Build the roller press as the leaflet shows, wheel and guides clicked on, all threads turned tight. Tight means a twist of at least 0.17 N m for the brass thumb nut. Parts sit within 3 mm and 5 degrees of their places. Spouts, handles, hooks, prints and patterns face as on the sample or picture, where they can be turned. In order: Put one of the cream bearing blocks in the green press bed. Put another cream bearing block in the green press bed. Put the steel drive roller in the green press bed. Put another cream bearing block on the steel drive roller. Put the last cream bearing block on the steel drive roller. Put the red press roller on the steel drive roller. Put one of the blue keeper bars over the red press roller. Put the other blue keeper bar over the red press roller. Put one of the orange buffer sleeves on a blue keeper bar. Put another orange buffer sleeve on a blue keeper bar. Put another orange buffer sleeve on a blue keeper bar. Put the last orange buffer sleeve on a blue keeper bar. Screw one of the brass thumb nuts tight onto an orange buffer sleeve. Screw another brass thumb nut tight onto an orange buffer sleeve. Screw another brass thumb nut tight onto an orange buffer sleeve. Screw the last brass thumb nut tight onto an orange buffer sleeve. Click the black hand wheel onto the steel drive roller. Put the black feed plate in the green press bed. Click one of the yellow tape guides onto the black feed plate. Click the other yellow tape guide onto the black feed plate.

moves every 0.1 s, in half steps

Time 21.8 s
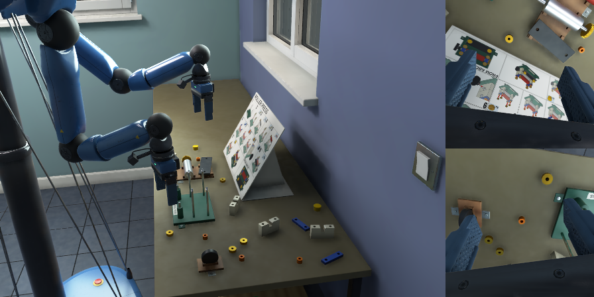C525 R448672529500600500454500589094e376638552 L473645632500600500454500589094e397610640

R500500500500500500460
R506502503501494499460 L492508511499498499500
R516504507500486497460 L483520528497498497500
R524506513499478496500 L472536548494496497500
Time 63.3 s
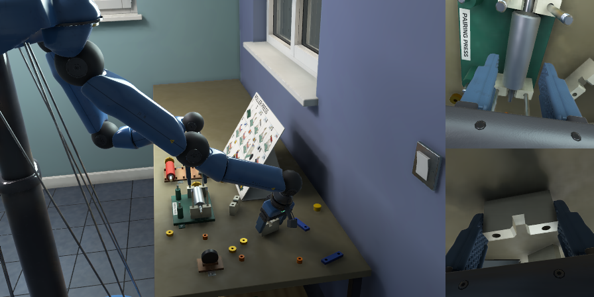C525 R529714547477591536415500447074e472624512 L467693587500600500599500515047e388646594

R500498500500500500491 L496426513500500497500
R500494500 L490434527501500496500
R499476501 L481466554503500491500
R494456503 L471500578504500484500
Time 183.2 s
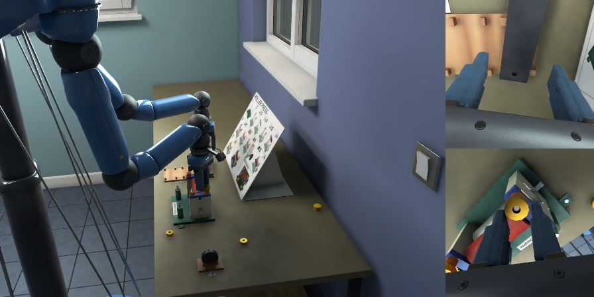C525 R473689570500600499457499410027e420642512 L471696658500600500600500496069e401629619

R527500484
R534500483
R532498484
R521498496
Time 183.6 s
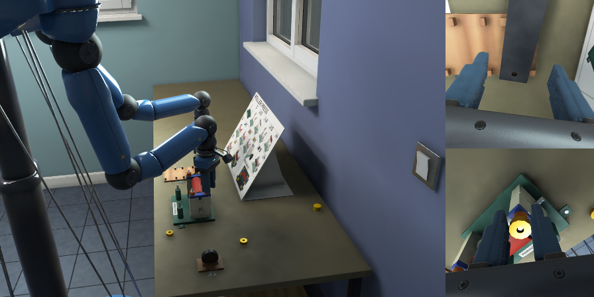C525 R480689567500600500457500410027e422641513 L471696658500600500600500496069e401629619

R507500507
R489500514
R473500516
R466500520
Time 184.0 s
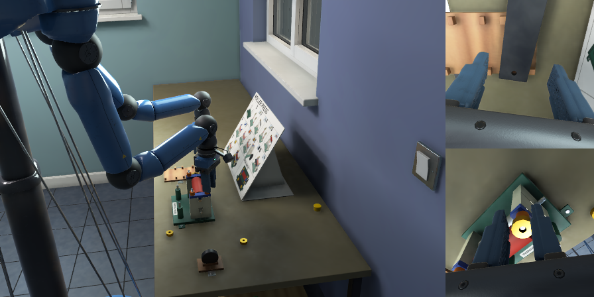C525 R479689568500600499457499410027e422641513 L471696658500600501600500496069e401629619

R468500519
R477500509
R490500496
R508500489
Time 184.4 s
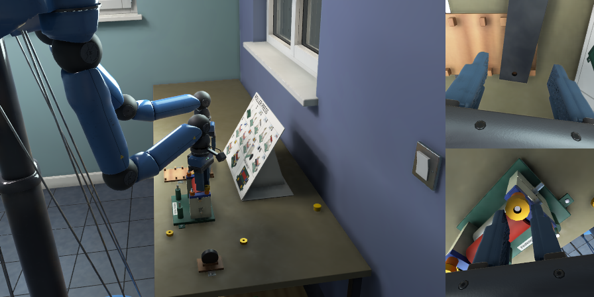C525 R473689570500600499457499410027e420642512 L471696658500600500600500496069e401629619

R524500484
R532498481
R530498484
R507500499
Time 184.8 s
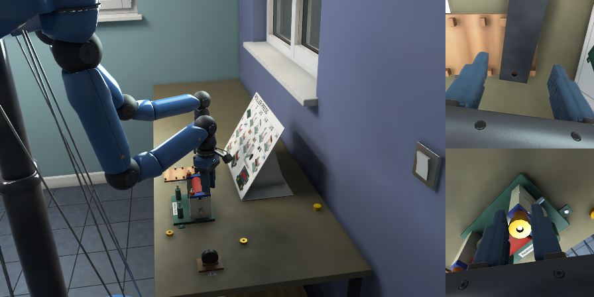C525 R479689567500600500457500410027e422641512 L471696659500600500600500496069e401629619

R483500511
R482500510
R493498504
hold
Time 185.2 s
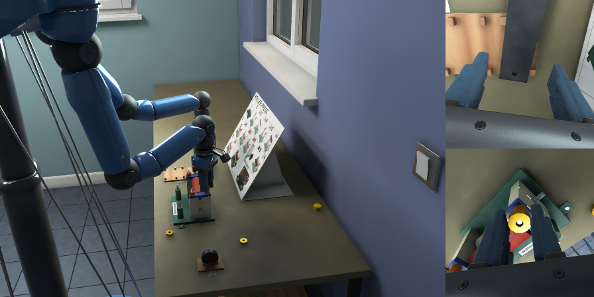C525 R477689568500600499457500410027e421641512 L471696658500600500600500496069e401629619

hold
R500500500500528500500
R500500500500552500491
R500500500500538500500
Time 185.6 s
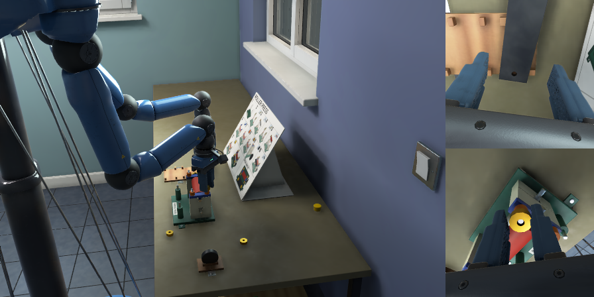C525 R477689569500600499440500420027e421641513 L471696658500600500600500496069e401629619

hold
hold
R501500501501500499500
hold
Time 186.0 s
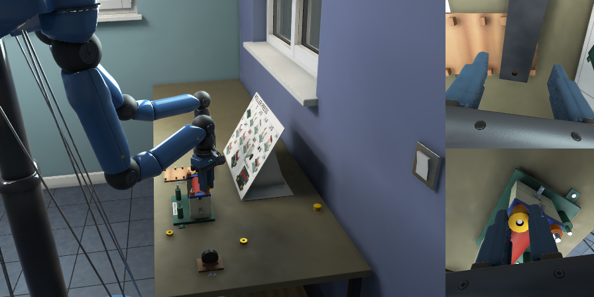C525 R477689568500600499435499424023e421641513 L471696658500600500600500496069e401629619

R501500501501504499493
R501500501501524499504
R501500501501546499500
R501500501501554499500
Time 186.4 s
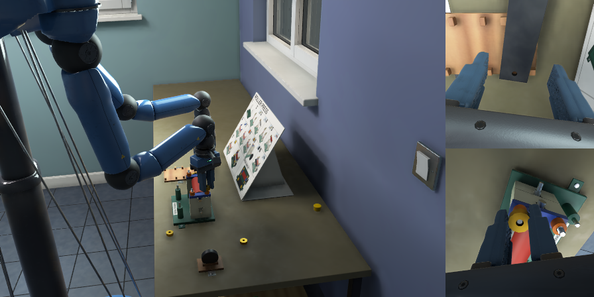C525 R477689568500600499419499441023e421641513 L471696658500600500600500496069e401629619

R501500501501558499500
R501500501501566499500
R501500501501572499500
R501500501501566499500
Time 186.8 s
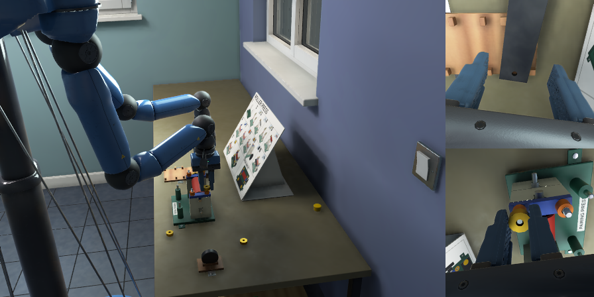C525 R477689568499600499401499487023e422641513 L471696658500600500600500496069e401629619

R501500501501556499500
R501500501501546499500
R501500501501536499500
R501500501501522499500
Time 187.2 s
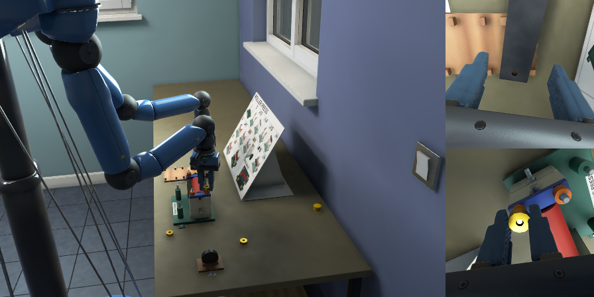C525 R477689568500600500401500517023e421641513 L471696658500600500600500496069e401629619

hold
hold
R501500501501518499500
R501500501501532499500
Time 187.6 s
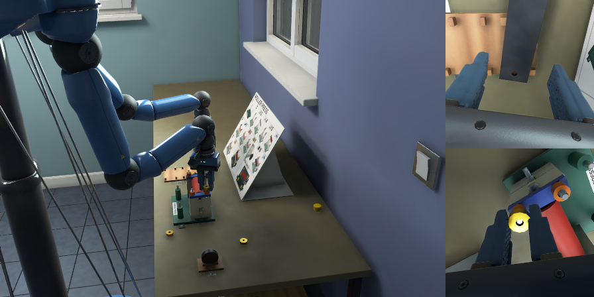C525 R477689569500600500403500525023e421642512 L471696658500600500600500496069e401629619

R501500501500538500500
R501500501500536500500
R500500500500524500500
hold
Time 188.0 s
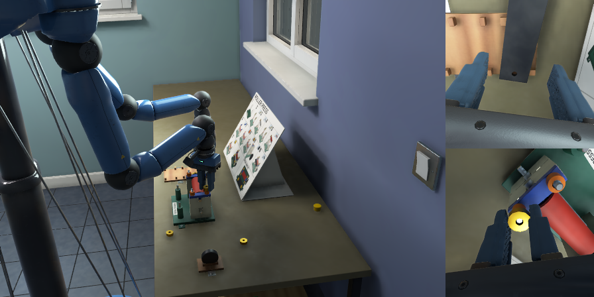C525 R477689569500600500409500542024e421641512 L471696658500600500600500496069e401629619

hold
R500500500500504500510
R500500500500504500509
hold
hold
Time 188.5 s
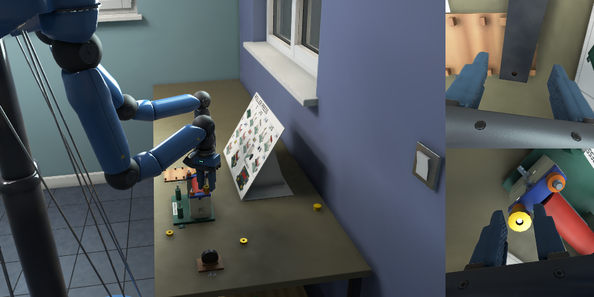C525 R477689569500600500410500544032e421641513 L471696658500600500600500496069e401629619

hold
hold
R499494499
R499476499
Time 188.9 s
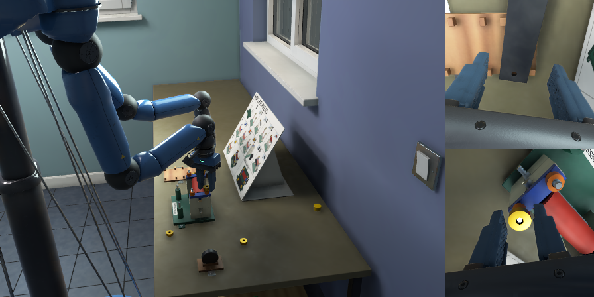C525 R477688569500600500410500544032e421641512 L471696658500600500600500496069e401629619

R503458497500500500511
R513456484500494500500
R527468467500486500500
R541500450500480500500
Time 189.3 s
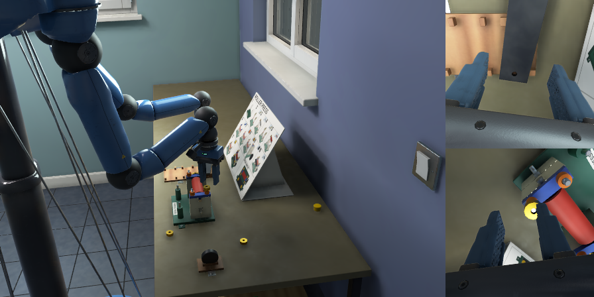C525 R480680565500600500408500540038e423641513 L471696658500600500600500496069e401629619

R550530437500476500500
R555542430500474500500
R555544430499472499500
R553544432499472499500
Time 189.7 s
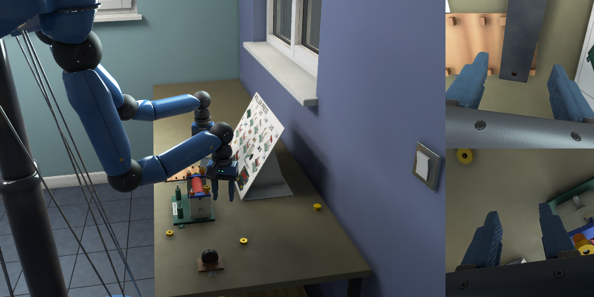C525 R493690548500600500402500518043e424641509 L471696658500600500600500496069e401629619

R553544432499472499500
R555544433499472499500
R552546436499474499500
R542556449500480500500
